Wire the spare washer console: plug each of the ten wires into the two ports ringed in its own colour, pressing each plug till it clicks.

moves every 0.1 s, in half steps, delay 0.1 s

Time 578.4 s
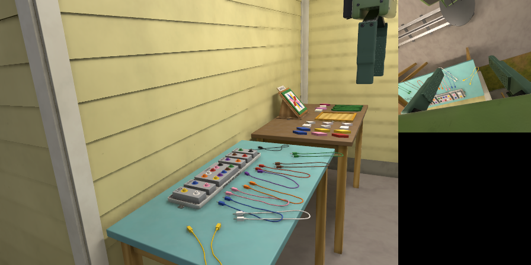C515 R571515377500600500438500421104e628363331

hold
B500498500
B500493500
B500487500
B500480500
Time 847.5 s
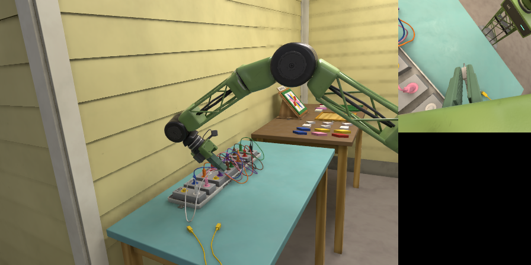C515 R515608513563577488549449429011e570512474

R472494591454472532500
R474498593458470534500
R474496593460466537500
R472498591463464538500
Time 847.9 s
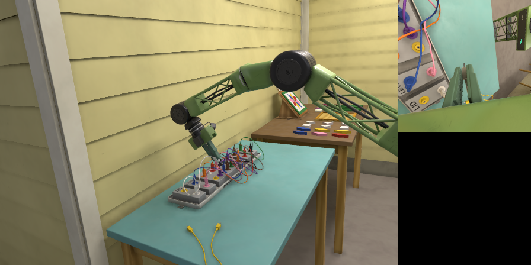C515 R510607534546585473575447462011e573519490

R471498589466464540500
R471500589470462543500
R472500591474460545500
R472506586477458546500
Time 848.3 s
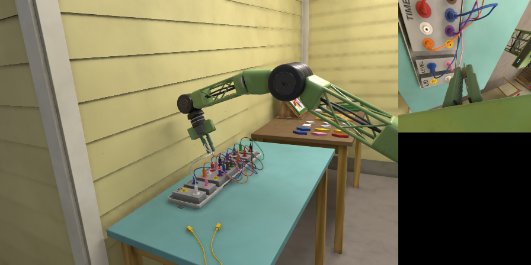C515 R504606554527589464595470497011e575531505

R474530575478456544500
R478554559478458540500
R488574534480470525500
R496582512485482510500
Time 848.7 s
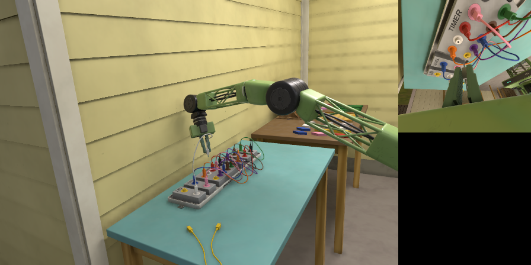C515 R499616567514588455596499528011e576546518

R498570501491490501500
R499554498494496499500
R501528497
hold
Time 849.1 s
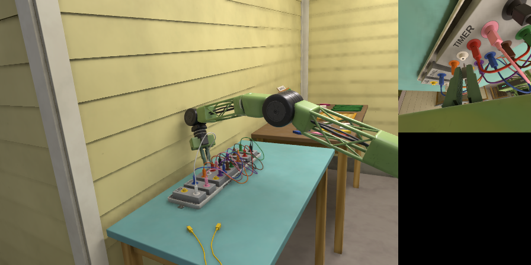C515 R499628567516586452595501533011e573555520

R500500500
hold
hold
hold
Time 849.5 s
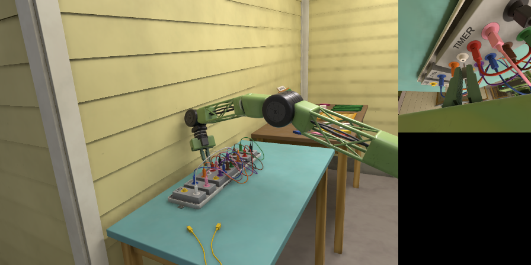C515 R499628567516586452595501533011e573555520

hold
hold
hold
hold
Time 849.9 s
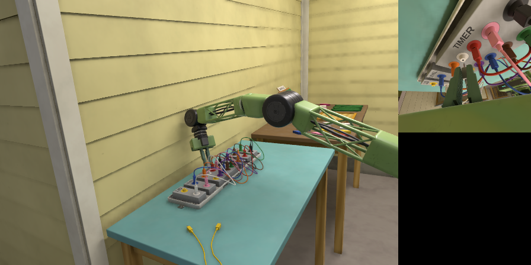C515 R499628567516586452595501533011e573555520

hold
hold
hold
hold
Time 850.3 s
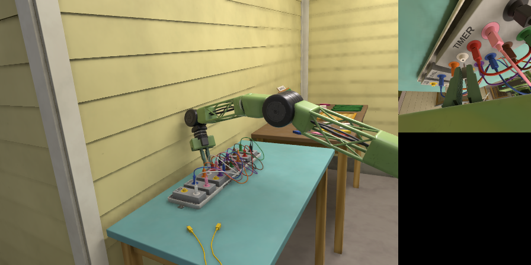C515 R499628567516586452595501533011e573555520

hold
hold
hold
hold
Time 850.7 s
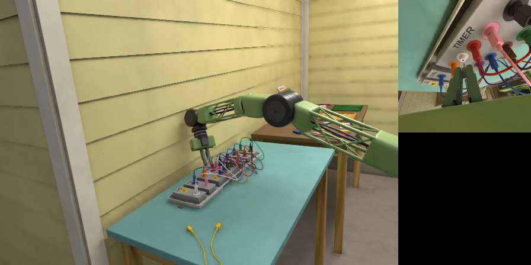C515 R499628567516586452595501533011e573555520

hold
hold
hold
hold
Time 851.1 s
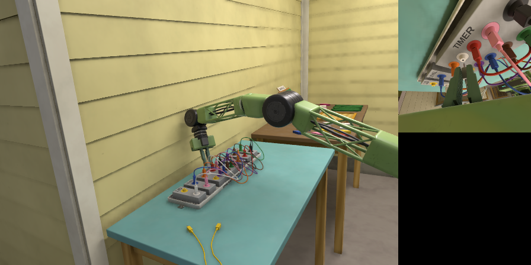C515 R499628567516586452595501533011e573555520

hold
R500506500
R497512499
R497514499
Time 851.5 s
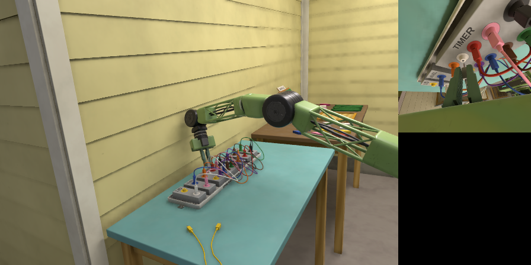C515 R499629567516586452595501533011e573555520

R500514500
R500516500
R500520500
R500522500
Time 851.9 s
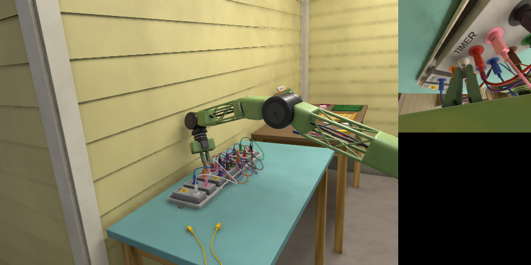C515 R499632567516586452595501533011e573557521

R500522500
R500526500
R500528500
hold
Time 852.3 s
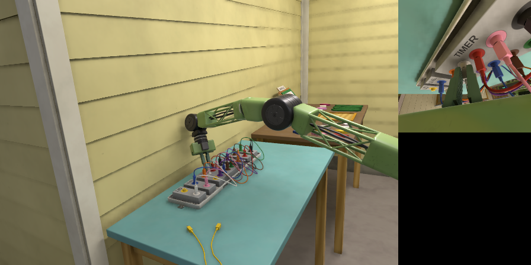C515 R499633567516586451595501532011e573558521

hold
hold
R500512500
R500498500
R500496500
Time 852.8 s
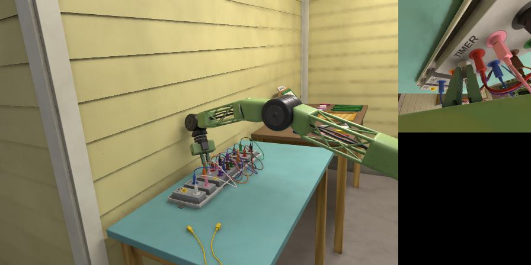C515 R499633567516586451595501532011e573558521

hold
hold
R500496500500500500510
R500496500500500500507
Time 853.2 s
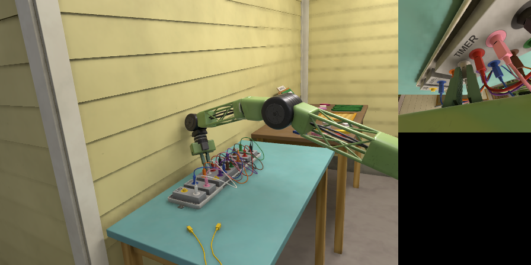C515 R499633567516586452595501532011e573557521

hold
R500500500
R500484500
R499454503504500502500
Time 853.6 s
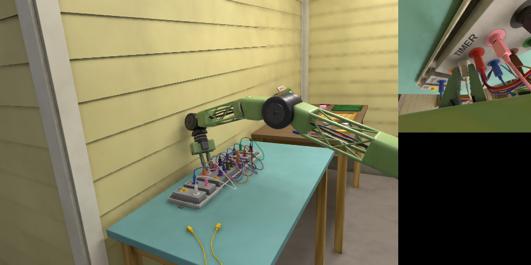C515 R499633567516586452595501532018e573556521

R499428506514504503500
R500414507528508499500
R501416502542510492500
R504432491554512487500
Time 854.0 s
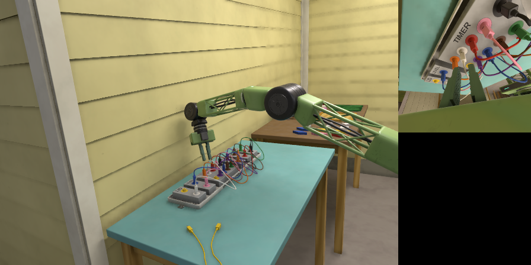C515 R499617568515592465596496528018e576539513

R505452478557512485500
R507468467554508487500
R508484460550502489500
R509492454547498492500
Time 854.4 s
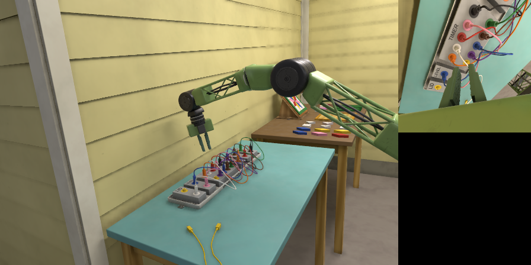C515 R500607562523597501596477516018e577517493

R507498451543494494500
R505498452541490498500
R504498450540486503500
R506500449537482505500
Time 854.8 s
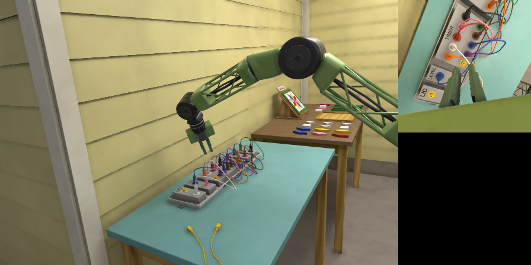C515 R501607552525591534595470512018e579503475

R505500447533480507500
R503500446529478512500
R504500443524474516500
R504500438519470519500
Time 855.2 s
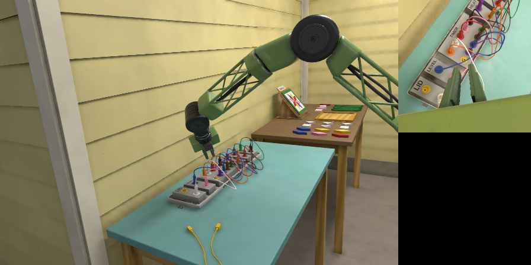C515 R502607540511581558594473520018e584491461

R501502435511466521500
R502500428505464523500
R503502427498464523500
R503506430492466521500
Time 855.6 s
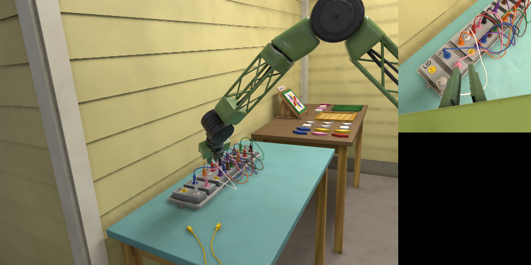C515 R503607525482576563589486542018e594480452

R505504440489474516500
R505504447489480509500
R501504464492488505500
R502502485495494503500
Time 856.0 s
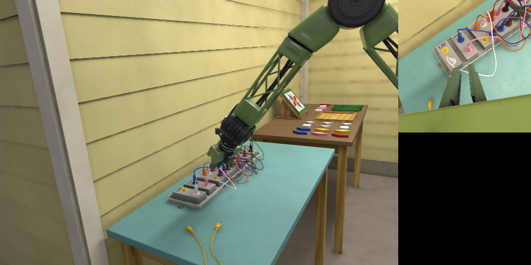C515 R503608512463577553581498559018e600475449

R500502500498498501500
R499500503
hold
B500503500
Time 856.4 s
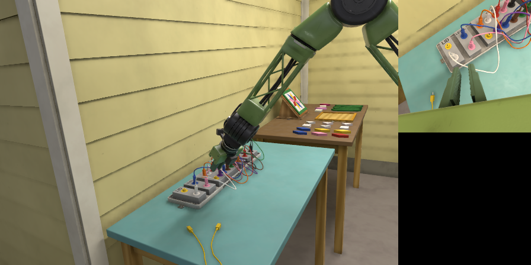C515 R503608511462577551580500560018e600474449

B500512500
B500526500
B500538500
B499548500
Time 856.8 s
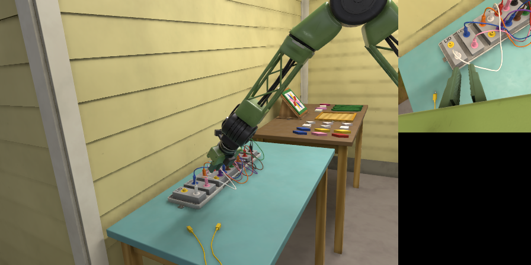C515 R499608505462577551580500560018e595474441

B499554501
B500557501
B500556500
B500552500
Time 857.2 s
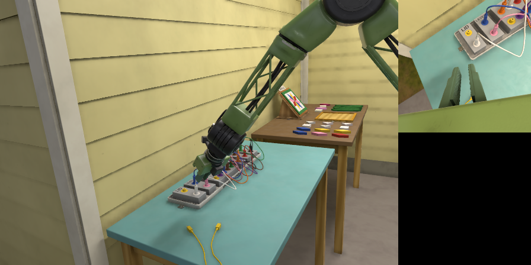C515 R486608485462577551580500560018e582475420

B500545500
B500535500
B500523500
B500509500
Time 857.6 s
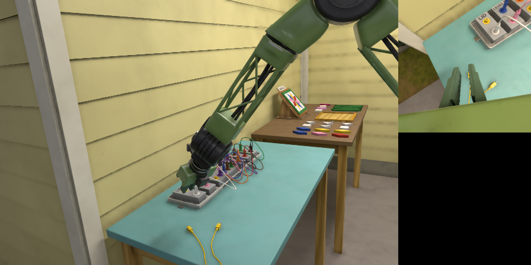C515 R476608469462577551580500560018e573475407

hold
hold
hold
hold
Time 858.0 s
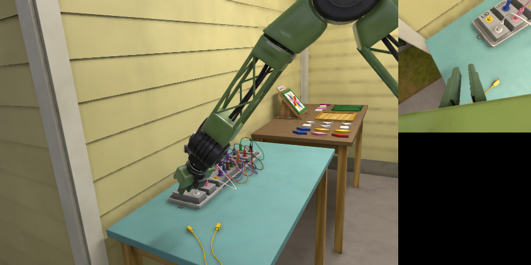C515 R476608469462577551580500560018e573475407

hold
R515510490504506500504
R530522483509510499500
R530536483514514500500
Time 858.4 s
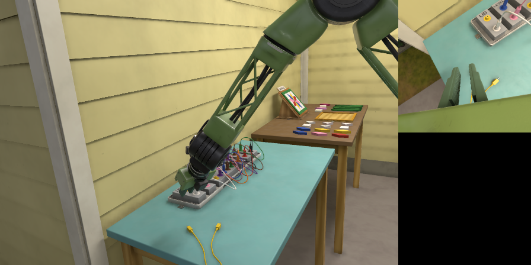C515 R479610467464575555582498557022e572475405

R524548489519516504500
R513556494521514510500
R508556497520512516500
R502554499516508518500
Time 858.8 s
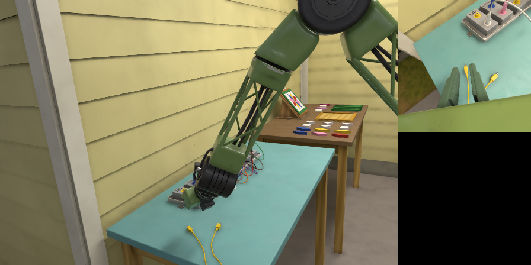C515 R482621465466564569588496547022e561482403

R500550500512506516500
R500548500
R499544498
R500526500
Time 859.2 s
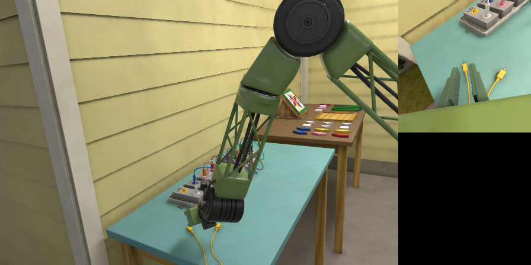C515 R482632465463557573589500545022e551490405

hold
hold
hold
hold
R488514515
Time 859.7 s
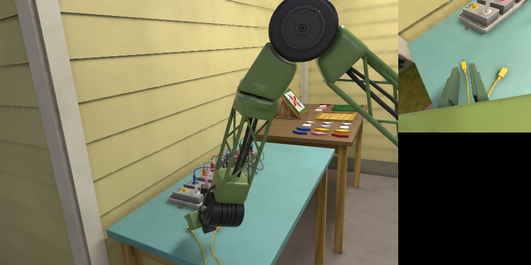C515 R482633465463557573589500545022e551491405

R477528531501498502500
R475538535
R480534529
R487534517
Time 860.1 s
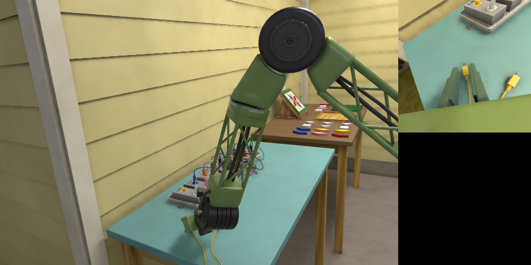C515 R477640472462557573589500546022e545498410

R493528511499500498500
R498512504
hold
R500500500500500500478
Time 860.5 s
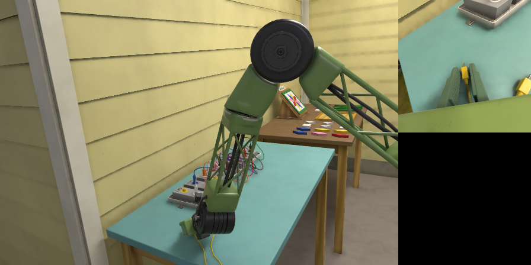C515 R477644473463558573589500546022e543501412

hold
hold
hold
hold
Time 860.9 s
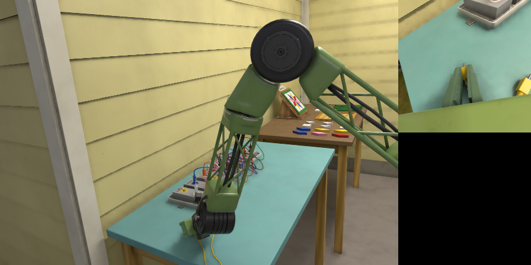C515 R477644473463558573589500546011e543501412

hold
hold
hold
R500470504502502503500
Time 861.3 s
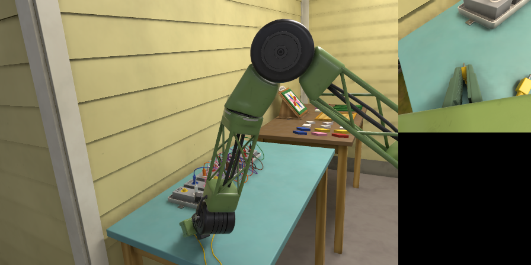C515 R477644473463558573589500546011e543501412

R499438513506506506500
R501422516512516500500
R500424519516528492500
R504424517517534489500
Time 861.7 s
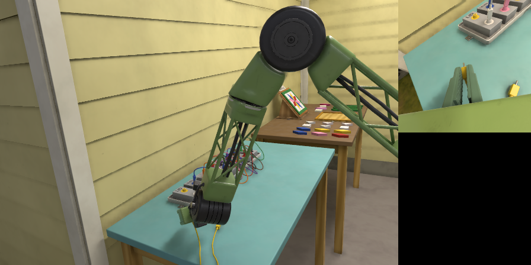C515 R476629477472552581594496535011e548495408

R506426517511538488500
R504430521503542486500
R504434526496542486500
R504446536488542489500
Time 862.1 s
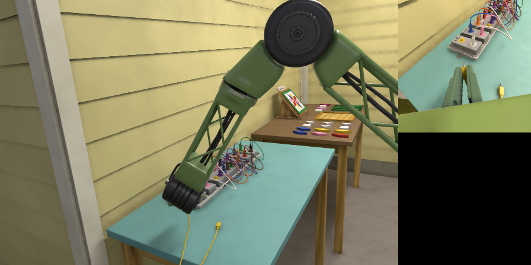C515 R478613481502551586599486506011e548493405

R502458544482542490500
R498474549476538492500
R497486552471534495500
R497494554466532498500
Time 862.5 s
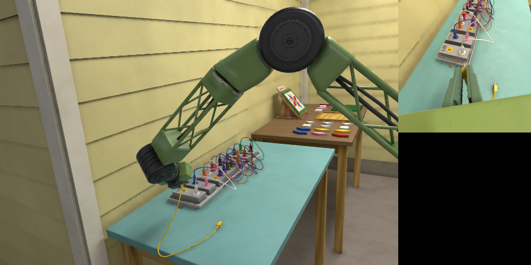C515 R478606491529564571596478480011e547498414

R497498554461528501500
R497502554456524505500
R495500555452520507500
R493502556447516510500
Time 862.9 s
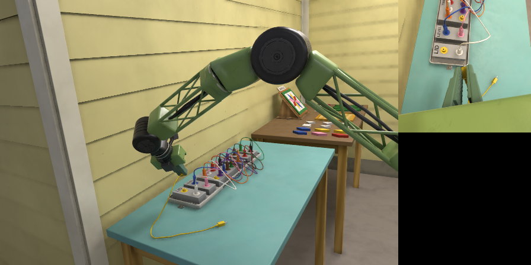C515 R477606503538583540592472471011e547506430

R492502558444512517500
R492502558443506522500
R489502557442502528500
R488510555441496530500
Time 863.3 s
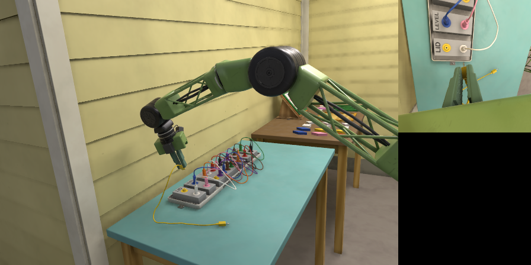C515 R475606516525597499594476477011e550516451

R488520552442492535500
R489536538443490536500
R490550525444488535500
R493568511455490526500
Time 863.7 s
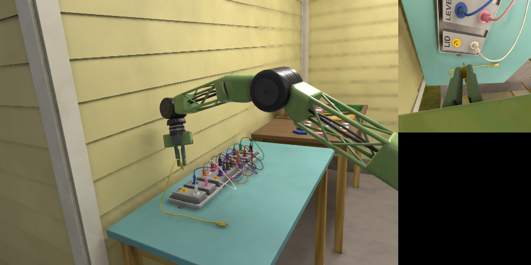C515 R472613525501591459600495492011e554533473

R498576504467494516500
R499568498482498505500
R501556497492500498500
R501530497
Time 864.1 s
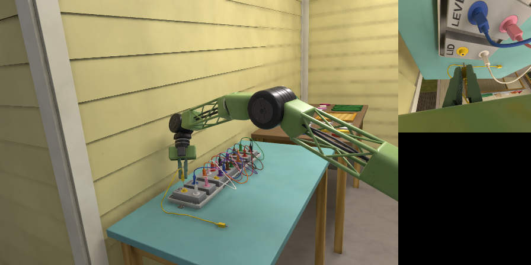C515 R472627525497583445600500495011e553546481

hold
hold
hold
hold
R502506499
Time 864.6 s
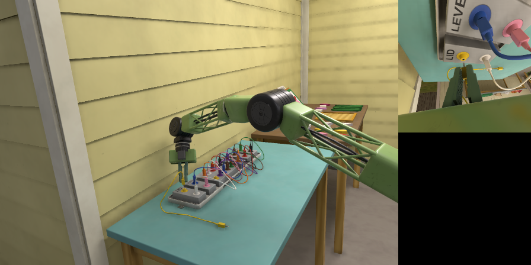C515 R472628525497583445600500495011e553547481

R503510501
R501514502
R500514500
R500516500
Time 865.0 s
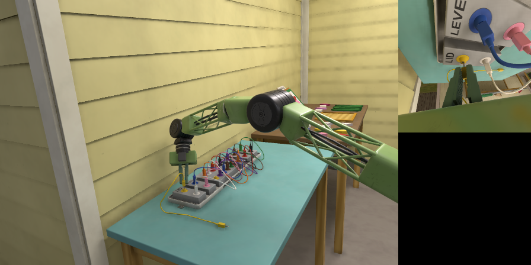C515 R472631525497583445600500495011e553548481

R500520500
R500524500
R502524499
R502528499
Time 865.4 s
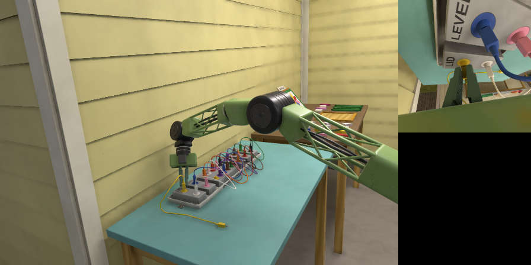C515 R472633525497583444600500495011e553549482

R502528499
hold
hold
R502514499
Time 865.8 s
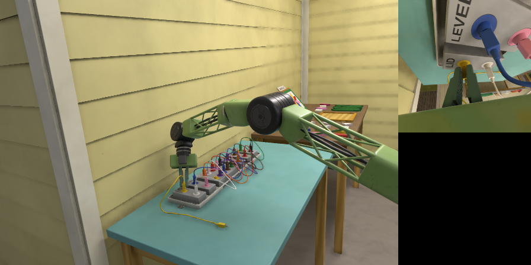C515 R472633525496583444600501495011e553550482

R502500499
R502496499
hold
hold
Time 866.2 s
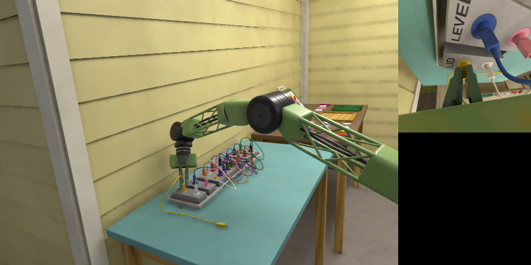C515 R472633525497583445600500495011e553548481

R500500500500500500500
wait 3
R500500500500500500511
hold
hold
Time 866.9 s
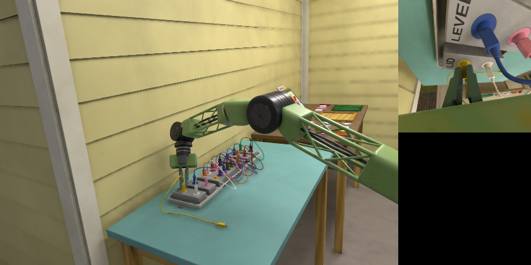C515 R472633525497583445600500495016e553549482

hold
R500488504501500502500
R501462516505500504500
R502432525508506502500
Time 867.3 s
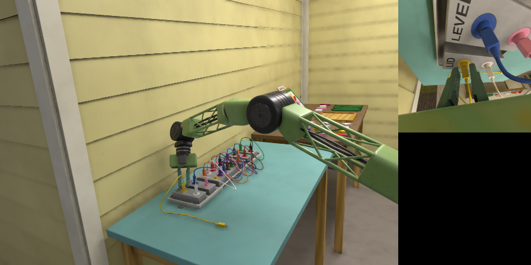C515 R472631526496584445600501495022e554547481

R503410524510516494500
R508406509510528482500
R517422482507538470500
R529448456504544457500
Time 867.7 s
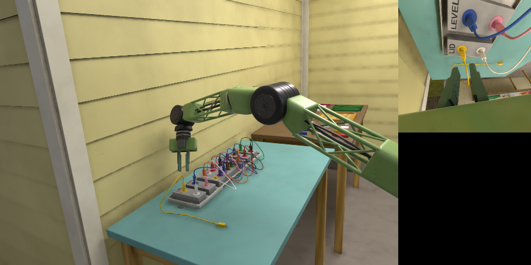C515 R473612529496588452598493479022e557536477

R534476438501544450500
R538494426501542445500
R541504422502542444500
R542504424507542444500
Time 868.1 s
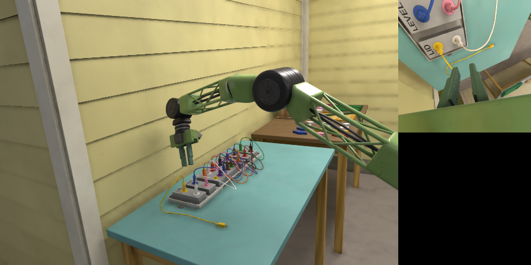C515 R481608515513587452576460449022e556526468

R540504425508540442500
R539506423513538442500
R539506423517536442500
R538502422521534444500
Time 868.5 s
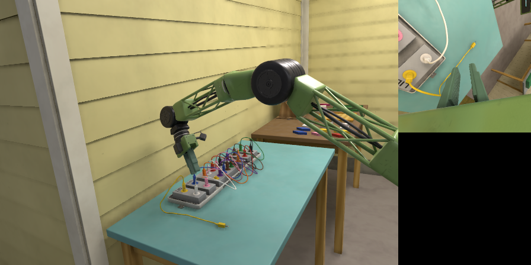C515 R490609498534580452535441427022e553520459

R537506424524532444500
R536508425526530443500
R533520429530528443500
R528536440533526444500
